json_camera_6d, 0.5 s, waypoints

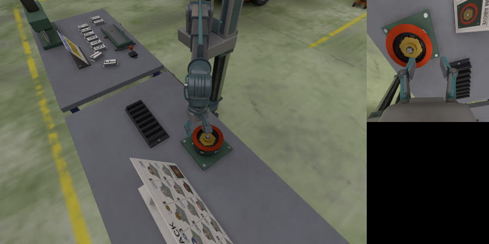R 53 35 698, 2 64 77, -94 28 -21, 57. Base. Camera 735, -2 -59 -81
{"arm": {"position": [0.053, 0.035, 0.698], "rotation": [0.347, 0.715, -0.607, -0.938, 0.276, -0.210], "gripper": 0.057}, "base": [0.000, 0.000, 0.000]}

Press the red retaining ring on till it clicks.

{"arm": {"position": [0.055, -0.040, 0.683], "rotation": [0.346, 0.567, -0.748, -0.938, 0.207, -0.277], "gripper": 0.096}, "base": [0.000, 0.000, 0.000]}
